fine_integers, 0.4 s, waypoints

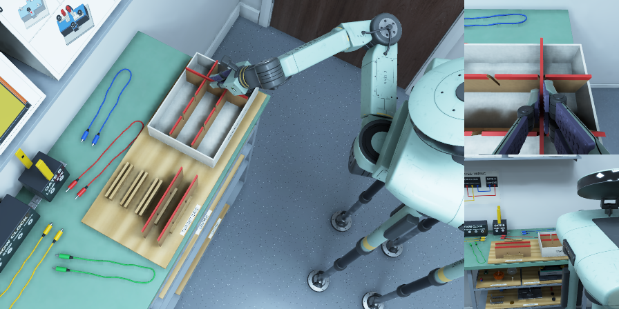R 729 -64 94, 65 -4 -76, -6 -100 0, 3. Base. Camera 414 674 1489, 11 -36 -93, -91 -41 5
72891,-6363,9430,29262,-922,10790,317,0,0,0

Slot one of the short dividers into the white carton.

72891,-6363,9130,29256,-928,10796,1717,-6,18,0
